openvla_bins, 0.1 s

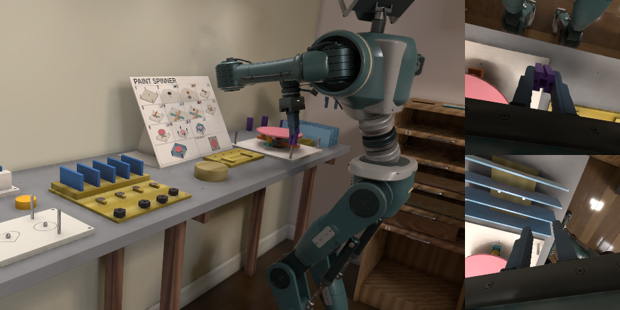R 422 -212 1800, -10 96 25, 99 12 -6, 29. L 220 -84 1497, 10 99 12, -57 15 -81, 23. Base. Camera 389, 10 -96 -25

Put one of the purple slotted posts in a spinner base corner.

128 128 128 128 128 128 67 129 130 128 128 128 128 28 128 128 128
